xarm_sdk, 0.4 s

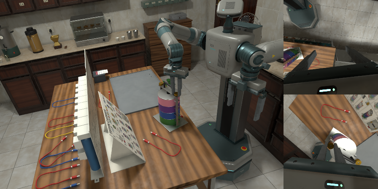R 600 141 255, 0 0 -100, 43 -91 0, 27. L 506 502 305, 0 0 -100, 0 100 0, 128. Base. Camera 1219 963 915, -37 -76 -53, -86 49 -11
right.set_servo_cartesian([599.7, 141.2, 254.7, -179.9, -0.1, 25.2])
right.set_gripper_position(177)
left.set_servo_cartesian([506.1, 501.9, 305.4, -179.9, -0.1, -180.0])
left.set_gripper_position(850)
base.move(0.0, 0.0, 0.0)

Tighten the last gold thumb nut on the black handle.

right.set_servo_cartesian([599.4, 140.9, 254.6, -180.0, -0.1, -33.1])
right.set_gripper_position(0)
left.set_servo_cartesian([506.2, 501.7, 305.3, -180.0, 0.0, -180.0])
base.move(0.0, -0.2, 0.0)
